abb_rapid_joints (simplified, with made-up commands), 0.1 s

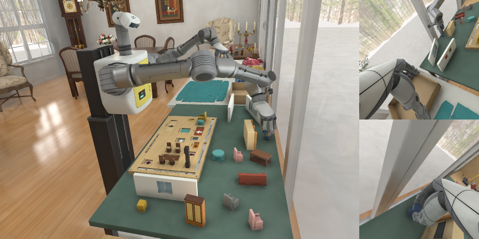R joints 100 15 -113 46 -90 80 -67, 745 -38 40, 0 0 -100, 47 -88 0, 19, tips 15 31 134, 26 67 135, 6 67 135, -11 43 69. L joints -6 81 34 115 99 -83 -7, 473 541 235, 0 0 -100, -87 50 0, 104, tips 9 10 133, 25 -112 135, 7 -113 135, -11 -113 131. Torso joints 638. Base. Camera 645 -1125 596, -26 87 -41, 96 25 -8
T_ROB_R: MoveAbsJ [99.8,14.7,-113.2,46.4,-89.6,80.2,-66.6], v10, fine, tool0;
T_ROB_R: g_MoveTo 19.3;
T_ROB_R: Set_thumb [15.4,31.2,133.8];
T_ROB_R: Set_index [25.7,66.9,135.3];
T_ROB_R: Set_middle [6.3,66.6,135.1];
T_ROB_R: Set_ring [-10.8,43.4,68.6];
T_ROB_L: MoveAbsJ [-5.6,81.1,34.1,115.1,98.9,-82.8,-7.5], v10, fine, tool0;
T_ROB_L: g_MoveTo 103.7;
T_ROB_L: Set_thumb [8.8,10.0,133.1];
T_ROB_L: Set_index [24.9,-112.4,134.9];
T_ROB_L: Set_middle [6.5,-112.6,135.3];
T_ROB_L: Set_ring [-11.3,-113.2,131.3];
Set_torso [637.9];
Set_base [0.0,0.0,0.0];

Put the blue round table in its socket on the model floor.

T_ROB_R: MoveAbsJ [101.8,16.2,-112.7,48.8,-89.0,81.3,-66.4], v100, fine, tool0;
T_ROB_R: g_MoveTo 4.1;
T_ROB_R: Set_thumb [17.3,49.4,128.0];
T_ROB_R: Set_index [23.7,58.2,132.3];
T_ROB_R: Set_middle [6.1,57.1,131.1];
T_ROB_R: Set_ring [-10.8,43.4,65.6];
T_ROB_L: MoveAbsJ [-5.7,81.0,34.2,115.1,98.9,-82.8,-7.5], v10, fine, tool0;
T_ROB_L: Set_thumb [8.8,9.9,133.1];
Set_base [0.1,0.1,0.0];
